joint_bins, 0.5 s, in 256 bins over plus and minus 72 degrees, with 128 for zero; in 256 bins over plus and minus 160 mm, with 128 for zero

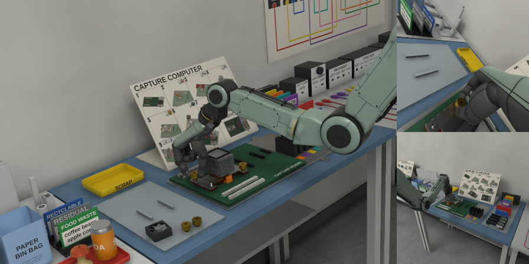R joints -15 27 80 5 -73 -12, 709 208 852, -4 -5 -100, 89 45 -5, 8, tips 17 37 148, 23 74 150, 8 54 84, -14 50 75. Torso joints 658. Base. Camera -389 1007 1493, 74 -56 -36, -63 -76 -11

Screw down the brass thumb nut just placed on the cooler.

128 128 128 128 128 128 35 127 115 130 126 141 131 128 128 128 128 128 128 128 128 128 128
